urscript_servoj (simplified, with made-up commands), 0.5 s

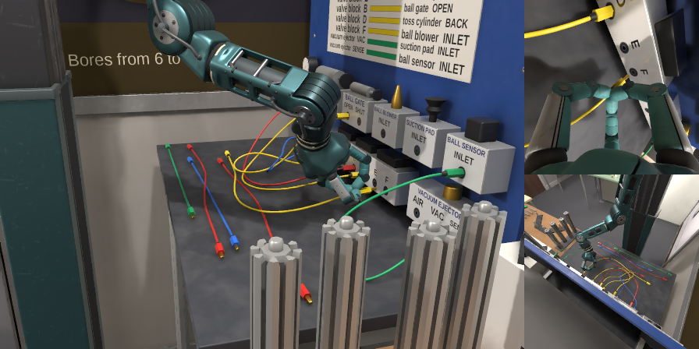R joints 42 8 67 36 -91 -5, 444 -143 46, 67 7 -74, 45 -83 34, 1, tips 0 -10 137, 5 3 134, -9 5 138. Torso joints 841. Base. Camera 55 -895 375, 25 91 -34, 97 -26 1
servoj([0.7344, 0.1336, 1.1737, 0.6239, -1.5820, -0.0928])
rq_move(254)
set_thumb([0.000, -0.010, 0.137])
set_index([0.005, 0.003, 0.134])
set_middle([-0.009, 0.005, 0.138])
set_torso([0.841])
set_base([0.000, 0.000, 0.0000])

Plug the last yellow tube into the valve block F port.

servoj([0.6866, 0.1721, 1.1293, 0.6261, -1.5346, 0.0000])
rq_move(255)
set_thumb([0.000, 0.006, 0.126])
set_index([-0.009, -0.005, 0.122])
set_middle([0.009, -0.005, 0.121])
set_base([0.000, 0.000, 0.0002])
